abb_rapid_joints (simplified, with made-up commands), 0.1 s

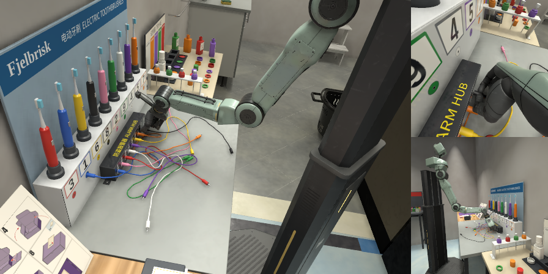R joints -27 15 72 -19 -67 94, 627 232 20, 14 44 -89, 58 -76 -29, 0, tips 22 43 129, 25 67 131, 8 54 77, -13 51 68. Torso joints 773. Base. Camera -314 815 844, 55 -58 -60, -66 -75 11
MoveAbsJ [-26.7,15.0,72.4,-19.2,-66.5,94.5], v10, fine, tool0;
g_MoveTo 0.0;
Set_thumb [22.4,42.7,128.6];
Set_index [24.5,66.9,131.2];
Set_middle [7.9,53.8,76.7];
Set_ring [-13.5,51.2,68.3];
Set_torso [772.7];
Set_base [0.0,0.0,0.0];

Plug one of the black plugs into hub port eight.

MoveAbsJ [-27.1,16.3,70.7,-19.6,-66.1,95.4], v80, fine, tool0;
Set_thumb [27.0,69.6,111.5];
Set_index [30.5,41.0,112.2];
Set_middle [8.3,53.8,76.2];
Set_ring [-13.5,51.2,67.3];
